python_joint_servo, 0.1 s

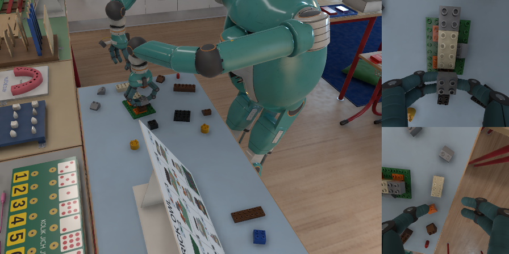R joints 81 77 -72 100 90 -77 122, 484 -325 103, 0 0 -100, 17 -98 0, 56, tips 0 -37 135, 12 36 136, -12 36 136. L joints 98 14 -80 65 -95 80 -107, 488 -95 58, -1 -1 -100, -100 -3 1, 26, tips 0 24 129, 12 -19 130, -12 -19 130. Torso joints 451. Base. Camera 824 867 804, -38 -66 -65, -88 48 3
right.servo_j([1.409, 1.349, -1.252, 1.753, 1.572, -1.352, 2.124])
right.gripper.move(0.056)
right.move_thumb(0.000, -0.037, 0.135)
right.move_index(0.012, 0.036, 0.136)
right.move_middle(-0.012, 0.036, 0.136)
left.servo_j([1.712, 0.241, -1.402, 1.133, -1.662, 1.397, -1.859])
left.gripper.move(0.026)
left.move_thumb(0.000, 0.024, 0.129)
left.move_index(0.012, -0.019, 0.130)
left.move_middle(-0.012, -0.019, 0.130)
torso.move(0.451)
base.move(0.000, 0.000, 0.000)

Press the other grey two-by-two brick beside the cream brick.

left.servo_j([1.698, 0.228, -1.411, 1.107, -1.670, 1.381, -1.873])
left.gripper.move(0.011)
left.move_thumb(0.000, 0.007, 0.121)
left.move_index(0.012, -0.004, 0.123)
left.move_middle(-0.012, -0.004, 0.123)
